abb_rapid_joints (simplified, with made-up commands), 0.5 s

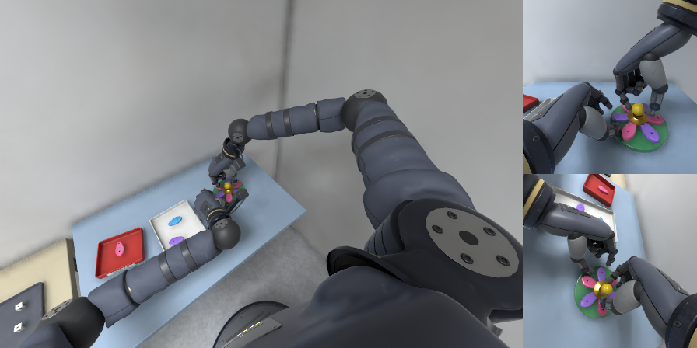R joints 86 46 -105 95 95 -47 -20, 532 -165 50, -8 -16 -98, 41 89 -18, 18, tips 15 24 124, 15 70 126, 6 44 73, -10 40 66, -22 39 60. L joints 47 5 -90 96 -19 -89 129, 515 -112 34, 52 -40 -75, -82 -49 -31, 19, tips 15 -23 124, 15 -71 126, 7 -43 74, -10 -40 66, -21 -39 59. Torso joints 716. Base. Camera 115 -42 584, 55 -36 -75, -54 -84 0
T_ROB_R: MoveAbsJ [86.3,45.7,-105.1,94.7,95.2,-47.1,-20.0], v10, fine, tool0;
T_ROB_R: g_MoveTo 18.4;
T_ROB_R: Set_thumb [14.7,23.5,124.4];
T_ROB_R: Set_index [14.9,70.0,125.9];
T_ROB_R: Set_middle [6.1,43.9,73.4];
T_ROB_R: Set_ring [-9.8,40.1,65.8];
T_ROB_R: Set_little [-21.6,39.0,59.7];
T_ROB_L: MoveAbsJ [46.8,5.4,-89.7,95.9,-18.7,-88.9,128.7], v10, fine, tool0;
T_ROB_L: g_MoveTo 18.8;
T_ROB_L: Set_thumb [15.3,-23.1,124.3];
T_ROB_L: Set_index [15.3,-70.6,125.5];
T_ROB_L: Set_middle [6.6,-43.2,74.4];
T_ROB_L: Set_ring [-9.8,-40.1,66.1];
T_ROB_L: Set_little [-21.5,-38.8,59.5];
Set_torso [715.9];
Set_base [0.0,0.0,0.0];

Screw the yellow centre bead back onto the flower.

T_ROB_R: MoveAbsJ [78.9,35.6,-93.2,76.5,110.8,-76.8,-88.6], v150, fine, tool0;
T_ROB_R: g_MoveTo 18.2;
T_ROB_R: Set_thumb [14.9,23.6,124.4];
T_ROB_R: Set_index [14.8,68.8,125.9];
T_ROB_R: Set_middle [6.1,43.9,74.4];
T_ROB_R: Set_ring [-9.9,40.0,65.4];
T_ROB_R: Set_little [-21.4,39.0,59.8];
T_ROB_L: MoveAbsJ [46.4,5.3,-90.1,94.8,-18.9,-88.3,129.0], v10, fine, tool0;
T_ROB_L: g_MoveTo 24.4;
T_ROB_L: Set_thumb [11.1,-17.3,124.6];
T_ROB_L: Set_index [15.2,-70.5,125.5];
T_ROB_L: Set_middle [6.6,-43.1,74.4];
T_ROB_L: Set_ring [-9.8,-40.1,66.3];
T_ROB_L: Set_little [-21.3,-38.8,59.5];
Set_torso [719.5];
Set_base [-0.1,0.0,0.0];
